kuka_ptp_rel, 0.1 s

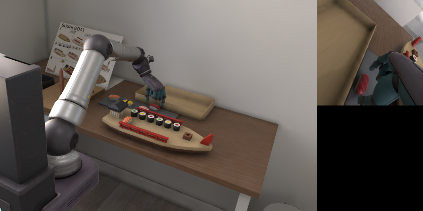R joints -13 55 -9 54 -30 79 107, 683 -17 51, 0 0 -100, -2 -100 0, 42, tips 15 8 124, 15 85 126, 7 44 74, -10 40 66, -21 39 60. Torso joints 505. Base. Camera -534 -589 721, 81 37 -46, 46 -88 10

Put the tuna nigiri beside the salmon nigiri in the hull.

PTP_REL {A1 0.03, A2 0.31, A3 -0.01, A4 0.01, A5 0.01, A6 -0.28, A7 0.15}
GRIP(42.3)
